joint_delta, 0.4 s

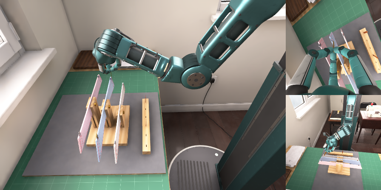R joints -1 20 98 -51 -78 -138, 548 -135 245, 13 -39 -91, -58 71 -39, 0, tips 0 -8 152, 8 5 152, -7 4 152. Torso joints 756. Base. Camera 327 457 649, 10 -73 -68, -99 -11 -4

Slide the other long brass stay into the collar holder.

R504500488503516496499t500505498i492495496m507496496 B500500500
